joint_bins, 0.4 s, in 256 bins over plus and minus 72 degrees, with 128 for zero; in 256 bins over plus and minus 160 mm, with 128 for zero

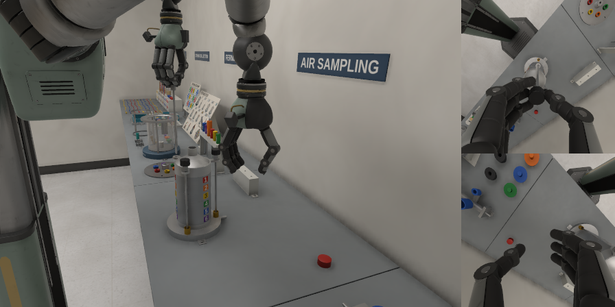R joints 120 55 -120 131 -76 9 28, 411 -261 296, 1 0 -100, -70 71 -1, 42, tips 0 -31 145, 23 29 147, 0 29 147, -23 28 146. L joints 139 26 -98 136 -64 40 66, 313 62 449, -1 0 -100, 77 64 -1, 22, tips 0 19 145, 23 -13 146, 0 -21 148, -23 -14 146. Torso joints 855. Base. Camera 152 -817 527, 34 88 -32, 93 -36 2

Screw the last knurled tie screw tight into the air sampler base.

128 128 128 128 128 128 128 85 128 128 128 128 128 128 128 128 128 128 128 128 126 128 127 130 129 125 129 14 128 128 128 128 128 128 128 128 128 128 128 128 128 128 128 128
